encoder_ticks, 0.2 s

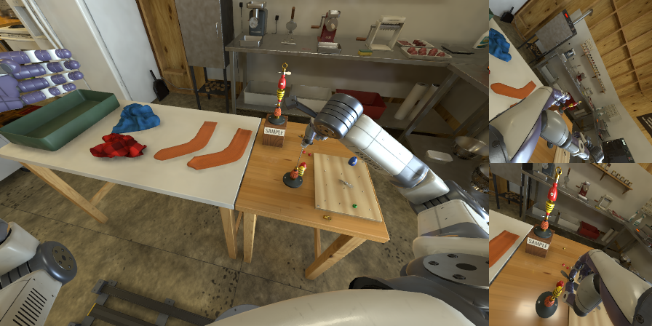R joints 36 57 -23 129 33 -106 81, 511 -339 1005, 21 9 -97, 72 -69 9, 1, tips 18 34 106, 18 57 108, 7 43 68, -10 41 60, -21 40 54. L joints 48 21 17 119 83 -92 93, 479 182 1299, -4 -100 7, -98 5 20, 96, tips 15 12 123, 21 -106 124, 4 -106 125, -13 -107 122, -28 -104 102. Torso joints 675. Camera 127 -22 1386, 66 -19 -73, -27 -96 0
2455,2695,1785,3511,2423,847,2974,1,18,34,106,18,57,108,7,43,68,-10,41,60,-21,40,54,2596,2287,2241,3407,2987,1004,3103,96,15,12,123,21,-106,124,4,-106,125,-13,-107,122,-28,-104,102,675

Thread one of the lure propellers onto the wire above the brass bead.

2375,2716,1827,3527,2413,925,3016,0,18,36,105,19,54,107,7,43,68,-10,41,61,-21,40,54,2597,2287,2240,3409,2986,1004,3105,96,15,12,123,21,-106,124,4,-106,125,-13,-107,122,-28,-104,102,675
